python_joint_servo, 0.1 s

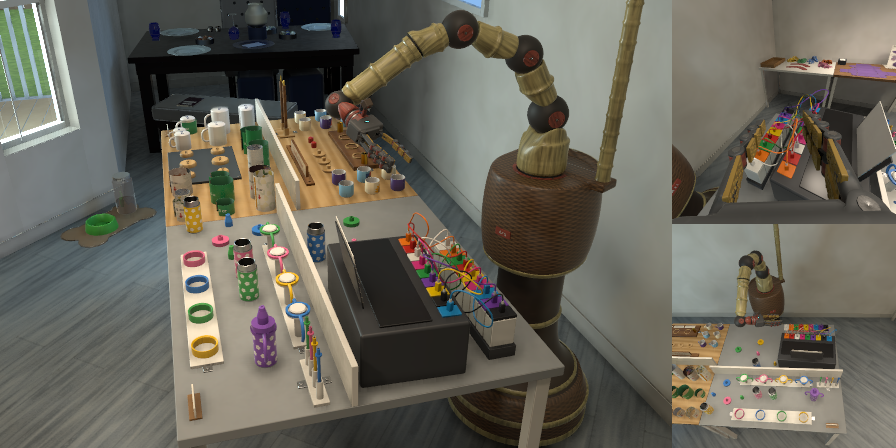R joints 29 28 29 67 57 99 47, 638 -68 401, 2 94 -34, 100 -2 0, 60. Torso joints 287. Base. Camera 1840 1162 1102, -55 -69 -47, -78 63 -1
arm.servo_j([0.501, 0.494, 0.507, 1.174, 1.003, 1.733, 0.823])
arm.gripper.move(0.060)
torso.move(0.287)
base.move(0.000, 0.000, 0.000)

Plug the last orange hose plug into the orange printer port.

finish()
